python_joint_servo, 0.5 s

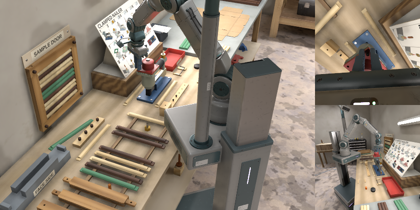R joints -49 31 -25 106 17 47 -90, 489 243 193, 0 0 -100, 97 26 0, 12. Torso joints 533. Base. Camera -1114 654 1179, 77 -24 -59, -31 -95 -1
arm.servo_j([-0.851, 0.545, -0.436, 1.845, 0.304, 0.819, -1.573])
arm.gripper.move(0.012)
torso.move(0.533)
base.move(0.000, 0.000, 0.000)

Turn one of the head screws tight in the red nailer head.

arm.servo_j([-0.833, 0.541, -0.412, 1.848, 0.288, 0.812, -1.665])
arm.gripper.move(0.000)
